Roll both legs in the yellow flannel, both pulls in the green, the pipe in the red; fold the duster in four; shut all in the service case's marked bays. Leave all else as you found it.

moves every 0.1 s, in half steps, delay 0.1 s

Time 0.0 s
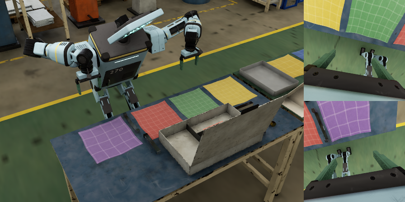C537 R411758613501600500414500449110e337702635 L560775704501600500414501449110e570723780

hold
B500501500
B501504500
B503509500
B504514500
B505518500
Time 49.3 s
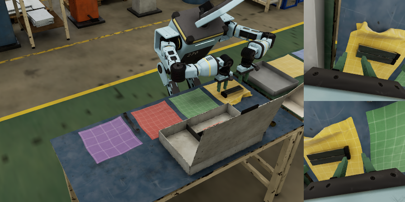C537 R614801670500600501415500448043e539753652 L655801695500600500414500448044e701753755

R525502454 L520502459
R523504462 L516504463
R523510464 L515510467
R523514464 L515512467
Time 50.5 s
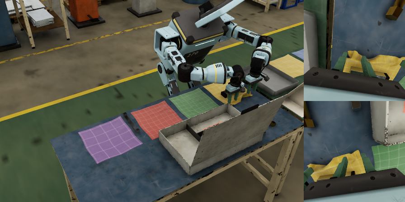C537 R626807649500600500415500448043e549756655 L664807675500600500414500448044e694755745

hold
hold
R502502501 L500504500
R504506502 L500508500
R505512502 L500512500
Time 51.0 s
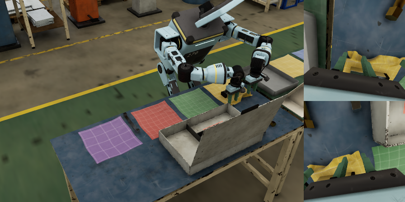C537 R627807649500600500415500448043e550756655 L664807675500600500414500448044e694756745

R508516501500500500497 L500516500500500500497
R508518501 L499518502
R507518503 L499518502
R505518502e505500502 L500518500
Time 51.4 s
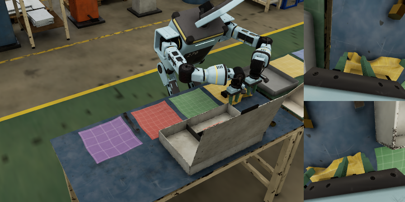C537 R628811649500600500415500448040e551758656 L664811675500600500414500448041e694757745

R504516500 L500516500
R503512499 L500512500
R500510500 L500510500
R499508502 L500508500
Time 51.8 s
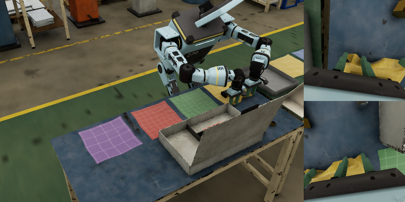C537 R629814649500600500415500448040e552758657 L664814675500600500414500448041e694759746

R499508502 L500508500
R500506500 L500506500
R500504500 L500504500
hold
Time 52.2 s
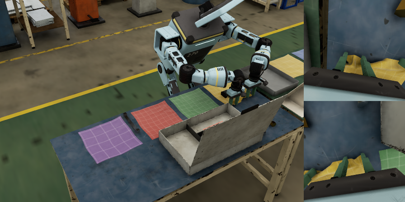C537 R629815649500600500415500448040e552759657 L664815675500600500414500448041e693759746

hold
hold
R502502501500500500494 L500502500500500500493
R502502501500500500490 L498502499500500500490
R502502501
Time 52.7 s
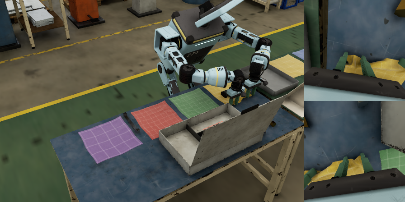C537 R629815650500600500415500448030e552759657 L664815675500600500414499448031e693760746

R502502501500500500494 L500502500501500498493
R504502502
R504502502500500500495 L500502500500500500496
hold
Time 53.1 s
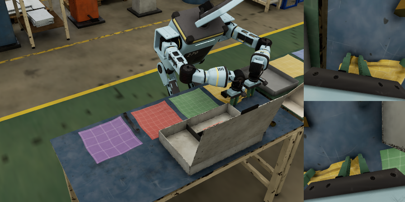C537 R630815650500600500415500448019e553759657 L663815675500600500414500448020e693760745

R502502501500500500495 L501502498500500500494
R504502502 L499502497
R504502502500500500496 L498502499500500500496
hold
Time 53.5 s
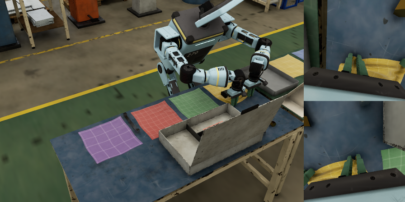C537 R630815650500600500415500448010e553759657 L663815675500600500414500448010e693760745

R503502499500500500497 L500502500500500500497
hold
R502502501500500500495 L498502499501500498495
R502502501
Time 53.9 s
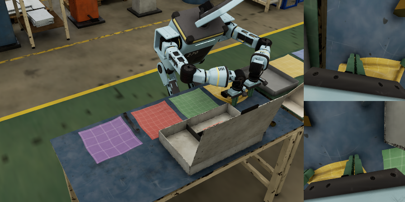C537 R631815650500600500415500448003e554759657 L663815675500600500414500448003e693760745

R502502501
hold
hold
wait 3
R500498500498500499500 L501498498
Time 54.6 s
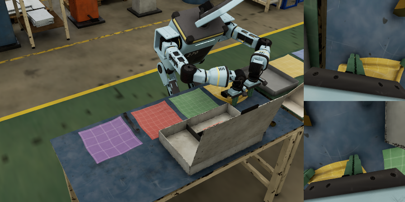C537 R631815651500600500415500448002e554759657 L663815675501600500414500448003e693759745

R500494500496500498500 L502494496498500499500
R498486499495500498500 L502486495495500498500
R495478502493500495500 L502478495493500497500e505482502
R496476505493500495500 L502476496491500496500
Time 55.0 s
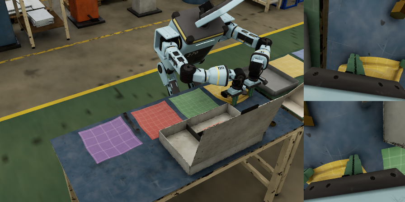C537 R630813651502600496415500448002e552758657 L664813674502600497414500448003e693758745

R496476505492500494500 L502478496492500494500
R495476507492500494500 L502478501492500494500
R493476510490500493500 L498476505490500493500
R492476514490500493500 L493476510487500494500
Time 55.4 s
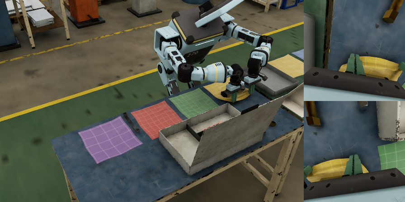C537 R629808652507599489415500448002e548756655 L663808674507599490414500448003e695755747

R491476516488500492500 L491476516488500492500
R490478517488500492500 L490478517488500492500
R487480518487500494500 L490480517488500492500
R487484518489500495500 L490484517489500495500
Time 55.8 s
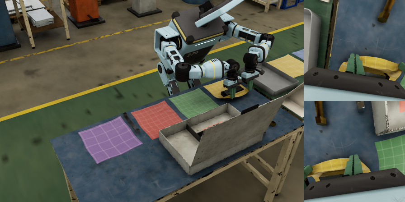C537 R627803656512598481415500448002e545754654 L661803677512598481414500448003e698753750

R489488519490500493500e486488496 L490486517489500495500
R490490517490500493500 L490488517490500493500
R489488519492500494500 L490488517492500494500
R487490518492500494500 L490490517492500494500
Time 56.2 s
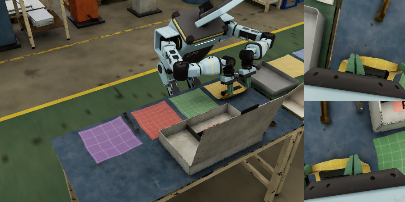C537 R625800660517595473415500448002e542751653 L659800681517595473415500448003e700752753

R487492518492500494500 L489492519492500494500
R487494520491500496500 L487494520491500496500e507492510
R488496521491500496500 L487496518491500496500
R488500521492500494500 L488498521492500494500
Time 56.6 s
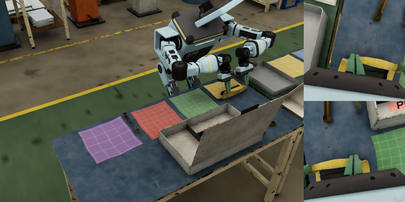C537 R622798665521592466415500448002e540751653 L656798686520592466415500448003e702751755

R486502522490502493500 L488502523490500493500
R486504522490502493500 L486506522490500493500
R487506525491500496500 L485508524492500494500
R485510524491500496500e502502501 L487508525491500496500
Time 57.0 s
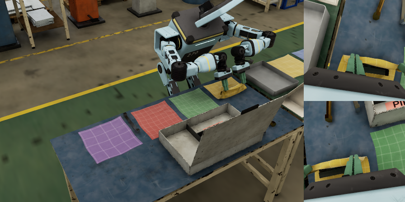C537 R619799669524588460414500449002e539752652 L654799690525588460415500448003e702751756

R485510524492500494500 L488508523491500496500
R488508523493500495500 L488510523493500495500
R487510520493500497500 L487510520493500495500
R487510518493500497500 L487510518493500497500
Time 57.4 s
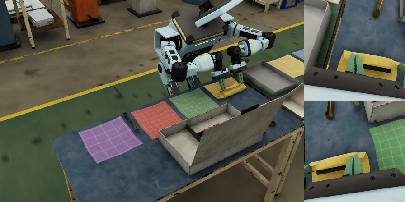C537 R616801674528585455414500448002e539753653 L651801695528585455415500448003e702753757

R489510519493500495500 L489510519493500497500
R489510519493500495500 L489510519493500495500e498502495
R489510519495500498500e510506502 L488510517495500496500
R489510519495500498500e512504503 L491510516495500496500
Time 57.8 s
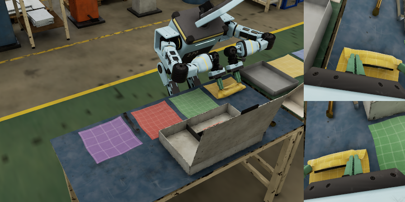C537 R613804679530581450414500448002e541755653 L648804699531581450415500448003e702755756

R491508516495500498500e508504501 L492508514495500498500
R493508510e503504499 L493508510
R495506507498500499500 L497506507498500499500
hold
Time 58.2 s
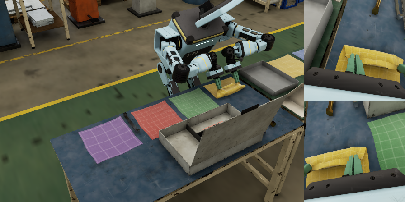C537 R612805681531579448414500448002e542756653 L647805702532579448415500448003e701757755

hold
hold
hold
R500500500500500500510 L500500500500500500510
R500500500500500500505 L500500500500500500505
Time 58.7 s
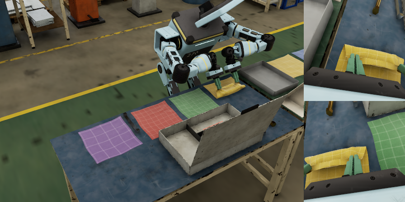C537 R612805681532579447414500448004e542756653 L647805702532579448415500448010e701757756

R498502499500500500508 L499500502500500500504
R496502498 L501502503
R496502498500500500515 L504502502500500500510
R496502500 L504502502
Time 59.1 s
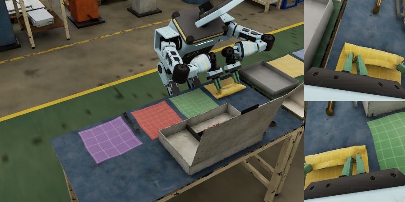C537 R611806681532579447414500448019e542757653 L647806702532579448415500448020e701757756

R496502500500500500506 L503502503500500500505
hold
R495500502 L499500506
R493498506502500501500 L500500511502500501500
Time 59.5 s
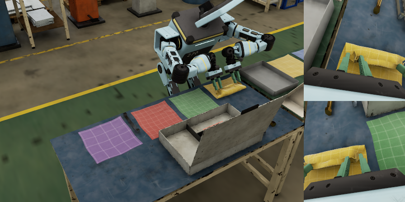C537 R610806681532579447414500448028e541757653 L647806703532579448415500448028e702758757

R491498509505500502503 L496498514505500502503
R490498513507500505500 L495498517507500503500
R486498516508500506500 L492498518508500506500
R487498520510500507500 L493498521510500507500
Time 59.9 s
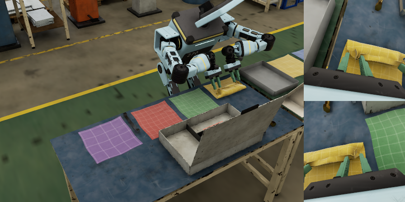C537 R608805683530582450414500448031e541757653 L646806706530582451415500448031e702757757

R487498518512500508500 L493498521512500508503
R488498517512500508500 L493498521512500508500
R488500517514500508504 L493498521514500508500
R490498517514500508500e493494495 L494498519514500508500
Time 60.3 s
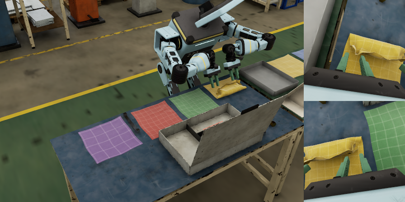C537 R605805688524588459414500448035e540757653 L644805711524588459415500448034e703757759

R488498517516500509500 L494498519516500509503
R488498517517500510500 L493498521517500510500
R488498517517500510504 L495498522517500510500e505490509
R490498517517500510500 L493498521517500510500
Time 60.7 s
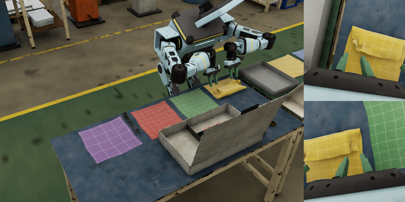C537 R603805691519593469414500448039e539757653 L643805715518593469415500448037e704757760

R490500517517500512500 L493500521517500510503
R488500517515500511500 L493502521517500510500
R488500517516500509500 L493502521516500509500
R487502518516500509500 L490502522516500509500
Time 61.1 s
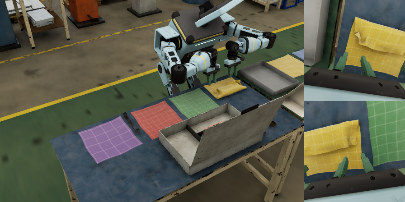C537 R600804696510598483414500448039e538757653 L641805720510598483414500448040e705756762

R487504518516500509503 L490502522514500508500
R487506520516500509500 L490504522514500508500
R485506520514500508500 L490506522516500509500
R487504518512500508500 L491506520515500506500
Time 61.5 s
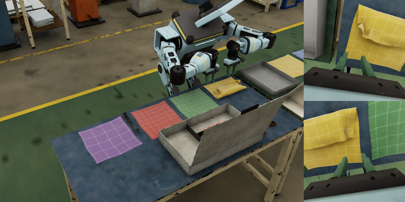C537 R598805699504600493414500448042e538759653 L639805725504600492414500448040e705757762

R491504516510500507500 L493506516511500505503
R493504510507500505500 L495504511507500505500
R496504505505500502500 L498502505505500504500
hold
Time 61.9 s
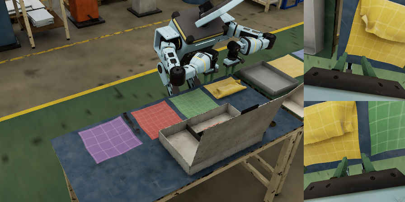C537 R596806702500600499414500448042e537761653 L638806728500600499414500448043e705758763

hold
L500500500
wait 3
R500502504 L499504502
R499508508 L498508504
R500514511 L498514505
